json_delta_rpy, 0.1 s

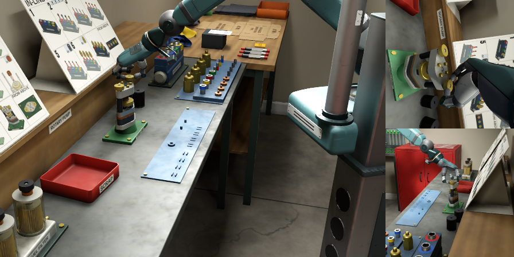R 449 584 968, 47 0 -88, 2 100 0, 13, tips 17 27 108, 17 66 109, 6 43 74. Base. Camera -978 822 1472, 86 -27 -42, -29 -96 3

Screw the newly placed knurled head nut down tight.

{"arm": {"position": {"x": 0.3, "y": -0.1, "z": -0.4}, "grip": 0.00, "thumb": {"thumb_x": 0.5, "thumb_y": 7.0, "thumb_z": -2.2}, "index": {"index_x": 1.4, "index_y": -5.9, "index_z": -3.1}, "middle": {"middle_x": 0.0, "middle_y": 0.0, "middle_z": -1.6}}}
